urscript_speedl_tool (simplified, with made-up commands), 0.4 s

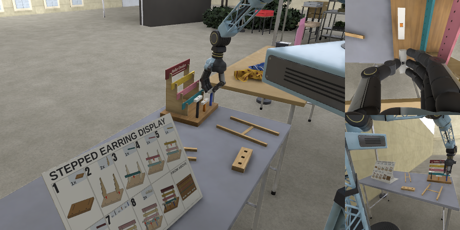R 228 530 1436, -7 100 4, -84 -8 53, 11, tips 0 -16 174, 30 18 179, 0 19 178, -30 19 179. Base. Camera 662, 1 44 90, 100 -1 0

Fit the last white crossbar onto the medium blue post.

speedl(in_tool([0.000, 0.002, -0.018, 0.00, 0.00, 0.00]), a=5)
rq_move(232)
set_thumb([0.000, -0.028, 0.008])
set_index([0.000, 0.025, 0.006])
set_middle([0.000, 0.023, 0.006])
set_ring([0.000, 0.023, 0.006])
set_base([0.000, 0.000, 0.000])
